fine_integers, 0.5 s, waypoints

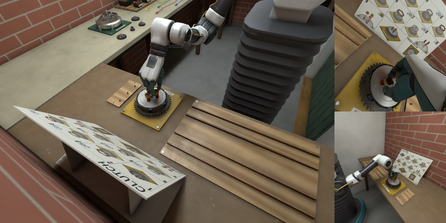R 517 -346 86, -1 -1 -100, 100 4 -1, 11, tips 15 28 124, 15 66 125, 7 42 69, -10 41 62, -22 40 55. Base. Camera 917 -18 558, -53 -38 -76, -52 85 -6
51671,-34637,8598,21797,22621,-201,1098,1457,2794,12410,1493,6567,12510,675,4217,6939,-975,4061,6208,-2185,3986,5514,0,0,0

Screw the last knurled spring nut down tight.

51731,-34711,8684,8448,30296,-36,1146,1465,2765,12413,1535,6625,12509,610,4281,7334,-973,4059,6519,-2123,3884,5975,10,-7,-4
